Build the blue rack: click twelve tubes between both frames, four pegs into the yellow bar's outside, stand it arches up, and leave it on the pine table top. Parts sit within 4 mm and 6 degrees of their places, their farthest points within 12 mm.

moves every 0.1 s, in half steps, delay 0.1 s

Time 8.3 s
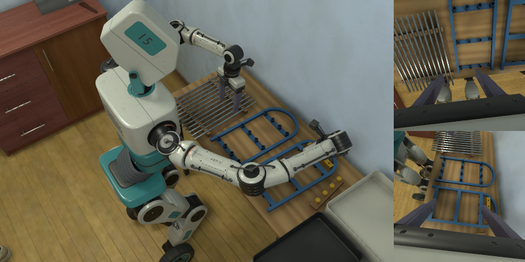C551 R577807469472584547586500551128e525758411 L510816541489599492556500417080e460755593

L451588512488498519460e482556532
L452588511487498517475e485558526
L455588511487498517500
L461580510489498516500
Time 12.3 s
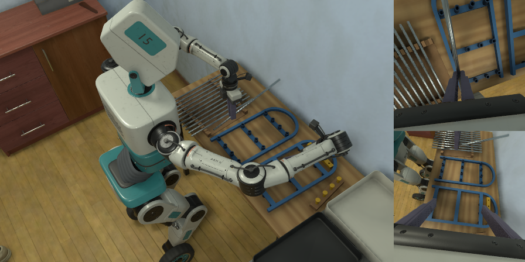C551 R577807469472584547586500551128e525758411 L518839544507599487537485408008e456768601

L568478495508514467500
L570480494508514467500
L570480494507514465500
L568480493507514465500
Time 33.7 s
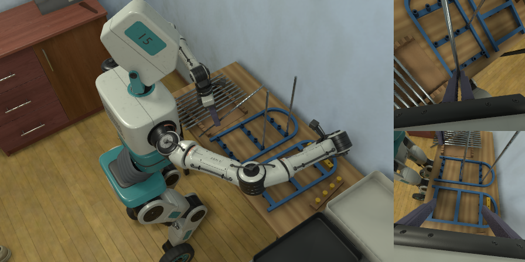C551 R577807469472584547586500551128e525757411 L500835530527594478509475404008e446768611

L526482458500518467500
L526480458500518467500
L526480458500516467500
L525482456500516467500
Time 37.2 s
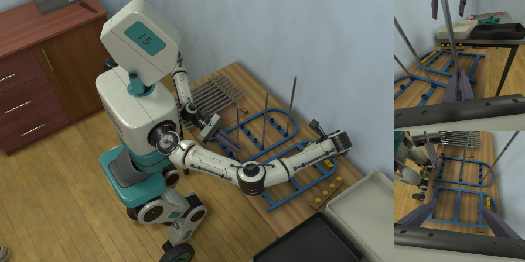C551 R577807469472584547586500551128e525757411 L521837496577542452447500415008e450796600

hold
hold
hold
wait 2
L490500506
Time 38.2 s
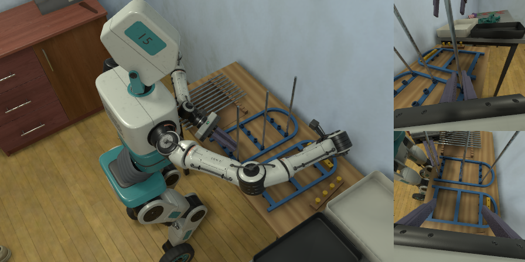C551 R576807469472584547586500551128e525757411 L517838500576545454449498414015e448795603

L477512543499484529500
L480514543501482532500
L479512542500482533500
L479512542500482533500
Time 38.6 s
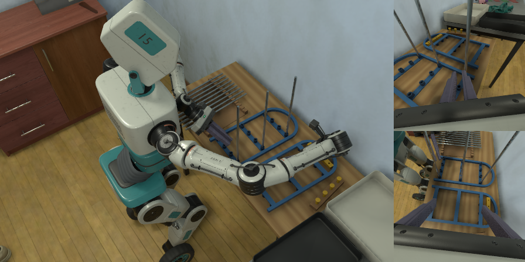C551 R577807469472584547586500551128e525757411 L511840509571559461460489409015e446789608

L479512542498482532500
L479512542498482532500e499462510
L479512542500482533500
L479512542500482533500
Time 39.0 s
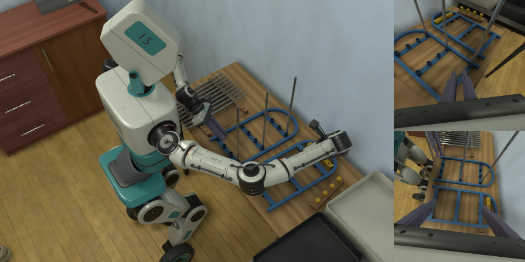C551 R576807469472584547586500551128e525757411 L506842519559575470477480405015e446781611

L479510542498482532500
L479510542498482532500
L476510541500484533500
L476510541500484533500
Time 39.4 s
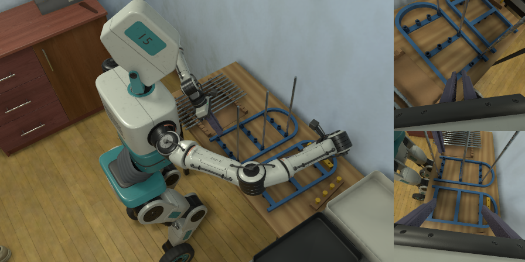C551 R576807469472584547586500551128e525757411 L501845528543587476496475403015e444776613

L476510541498482532500
L476508541500482531500
L477508538500482531500
L477508538498482532500
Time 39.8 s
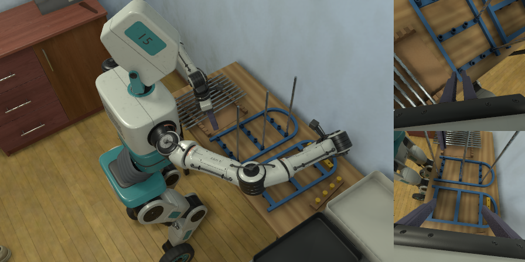C551 R577807469472584547586500551128e525757411 L496847537523595480515476404015e442773615

L475508539500482533500e496492505
L475508539500482533500
L475506539498484532500
L475504539498484532500
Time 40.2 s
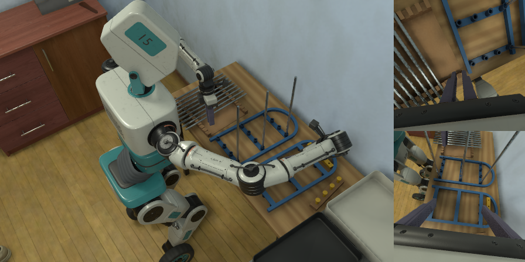C551 R576807469472584547586500551128e525757411 L491848546501598480534481408015e441772616

L475506539501482532500
L477506538501482532500
L477506535498482532500
L480508532498484527500
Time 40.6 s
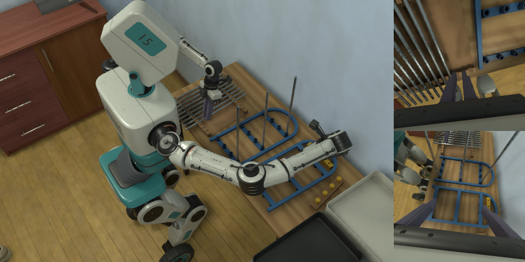C551 R577807469472584547586500551128e525757411 L485849554480596479549491414015e441773616

L483512525499488522500
L489514516501494513500
L494514509501498506500
L498510504
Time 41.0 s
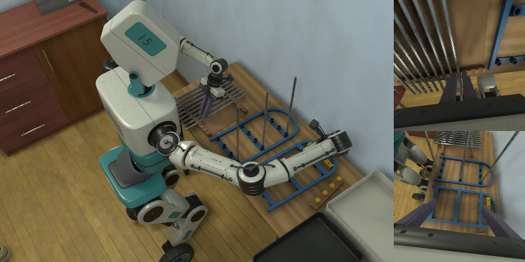C551 R577807469472584547586500551128e525757411 L482852560467591475558499419015e441776615

hold
L502500499500500500500
hold
L500500500
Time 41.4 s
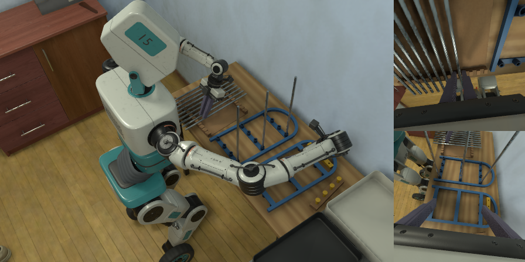C551 R577807469472584547586500551128e525757411 L481853560466591475558500419015e441777615

L500510500
L500520500
L500530500e504508495
L501538502
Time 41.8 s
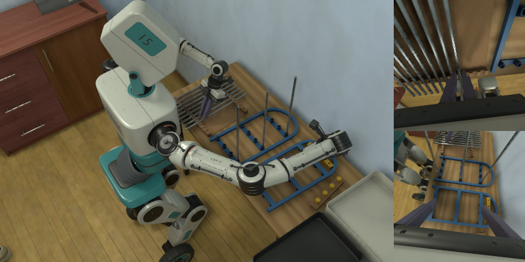C551 R577807469472584547586500551128e525757411 L481855560466591475558500419015e441778615

L501532502
L498520501
L500508500
hold
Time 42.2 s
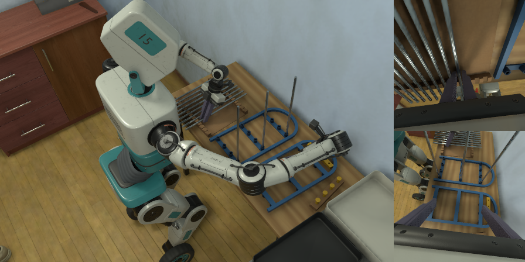C551 R577807469472584547586500551128e525757411 L481861560466591475558500419015e442780614

hold
L500500500500500500485
hold
hold
hold
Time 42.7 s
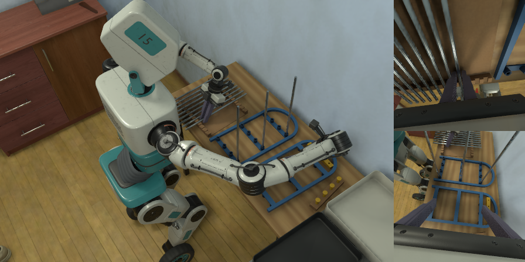C551 R577807469472584547586500551128e525757411 L481862560466591475558500419011e442781614

hold
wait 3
L500488500
L504474500502500499500
L516458499503502493500
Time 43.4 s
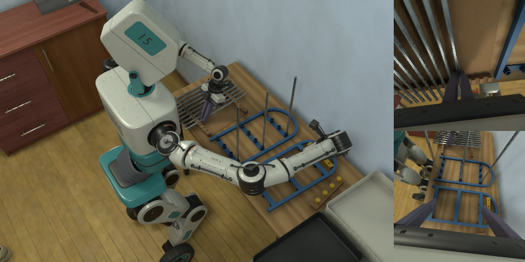C551 R577807469472584547586500551128e525757411 L481861560466591475558500419008e442780614

L527446497503504486500
L543446497505508478500
L557452493508510471500
L565456490509510469500e514462492
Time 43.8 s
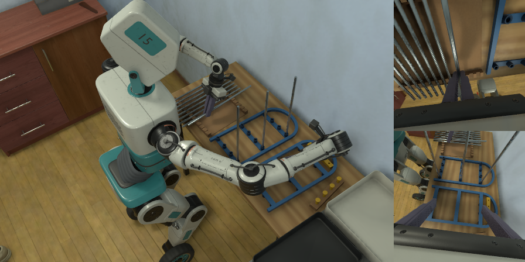C551 R576807469472584547586500551128e525757411 L487850560475594479555496417008e442774615

L567460491510510468500e512464493
L568464493509512466500e511468491
L568468493509512466500e507474493
L570472492509510466500
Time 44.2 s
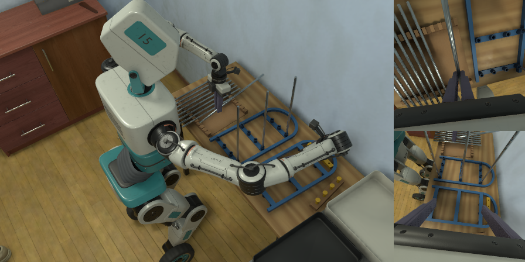C551 R576807469472584547586500551128e525757411 L502841558497599487546490412008e445766613

L570474492509510466500
L570476492509510466500
L572478491509510466500
L571482489509512466500
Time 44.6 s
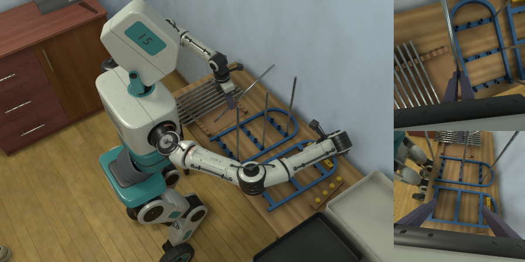C551 R577807469472584547586500551128e525757411 L518835556522597494536486408008e447763611

L571482489511512465500
L571480489512510467500
L570478487510510468500
L569480490509510466500e511500488
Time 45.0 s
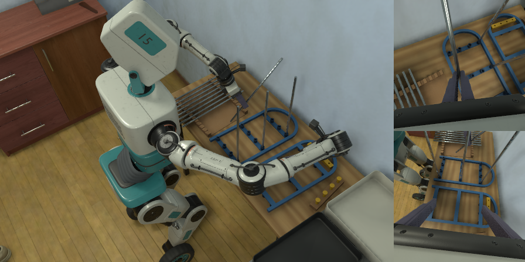C551 R576807469472584547586500551128e525757411 L534831554546589499524486404008e450763608

L568482488509510466500
L570480487509512466500
L569484485510512468500
L569486485512512467500
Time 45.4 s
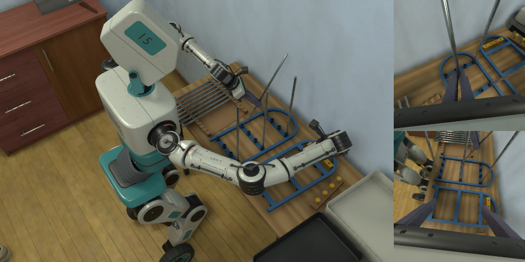C551 R577807469472584547586500551128e525757411 L549827551567574500513489401008e453764605

L569490483511510465500
L567498482509510466500
L562506482509510469500e514544477
L550514485507508474500
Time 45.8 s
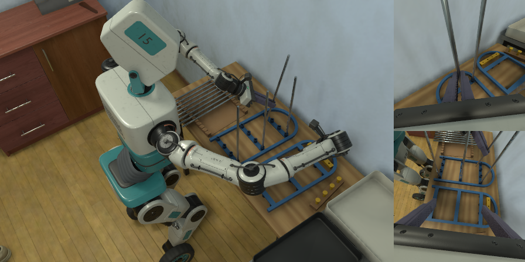C551 R577807469472584547586500551128e525757411 L565825547583555499502495400008e457772600

L535520488504506481500
L517520494503504489500
L504516500
L500510500
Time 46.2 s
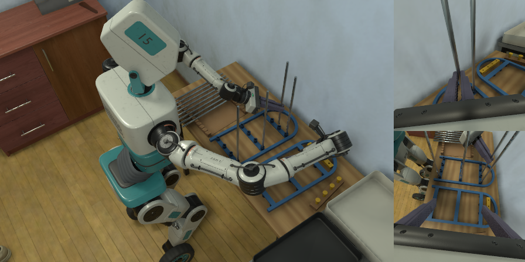C551 R577807469472584547586500551128e525757411 L573829544590542497497500400008e458781596

hold
hold
L500506500
L500514500
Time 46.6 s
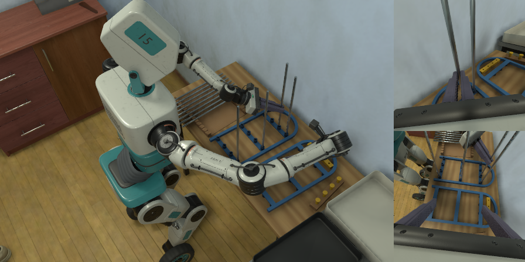C551 R577807469472584547586500551128e525757411 L573830544591542497497500400008e458782596

L499524498
L499532498
L500536500501500502500
L497550502e500514493
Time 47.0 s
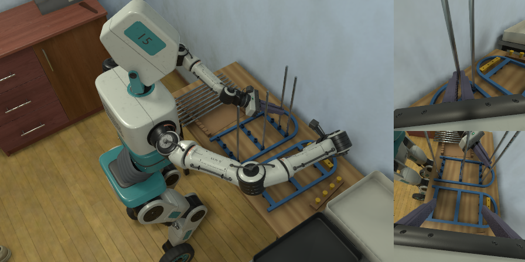C551 R576807469473584547586500551128e525757411 L573833544591541497496500400008e458785595

L495558503499498510500e502514492
L492564505e502512492
L493554504e501506494
L493548504500500512500
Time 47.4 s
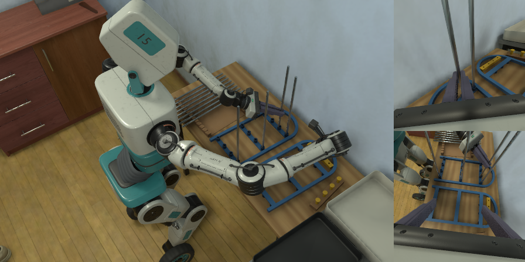C551 R576807469473584547586500551128e525757411 L573835544591540497497500400008e458786594

hold
hold
L492554505
L492562505500498514500
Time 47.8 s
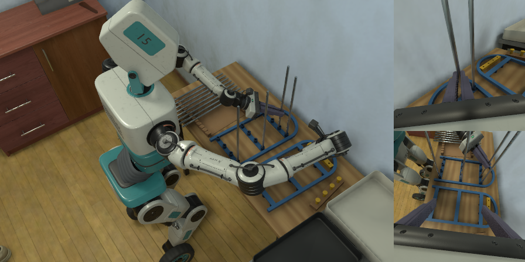C551 R576807469473584547586500551128e525757411 L573836544591541497496500400008e458787594

L492560505
hold
hold
hold
R504490507498504501460 L497524502500500507500
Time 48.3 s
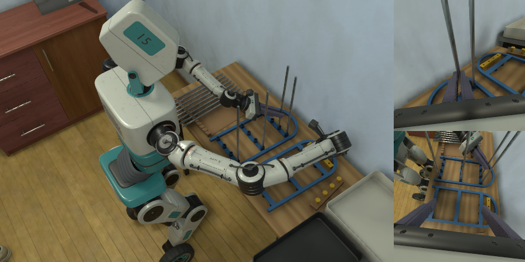C551 R576807469473584547586500551128e525757411 L573838544591542497497500400008e458788594

R503474517498510501460 L498504501501500502500
R502450529496518500460 L500500500500500500500
R499428540493526500500
R497420552492528498460
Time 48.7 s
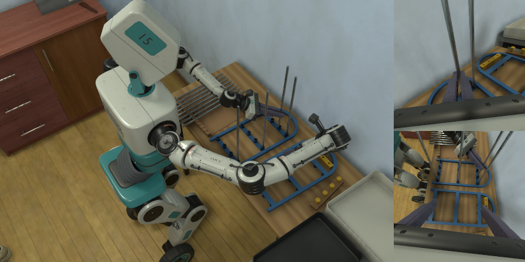C551 R577801473476585547590501544113e525755411 L573838544591542497497500400008e458788594

R498420560493530500460
R497424568493530500460
R496430573491530501460e503454536
R495438579491530501466e508452547
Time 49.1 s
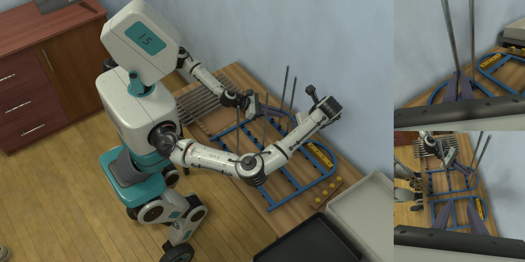C551 R576783486487588546598503522034e525748415 L573838544591542497497500400008e458788594

R494446584493530500500e508456551
R494454589493530500500e505454558
R493460591493530500500e504454566
R493466594493530500500e502456574
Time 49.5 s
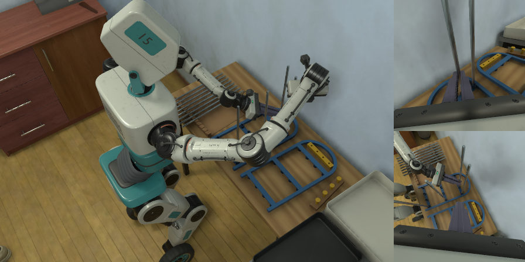C551 R575771504498591542600503499000e527737427 L573838544591542497497500400008e458788594

R494470596493530500500e497458582
R492474597493532500500
R492478597493532500500
R492484592493528500500
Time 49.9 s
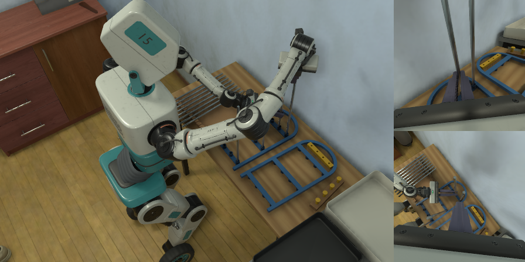C551 R573764525507593535597503475000e526728445 L573838544591542497497500400008e458788594

R492490585494526499500
R494504563496520498500
R498514539497512499500
R502516518e495498515
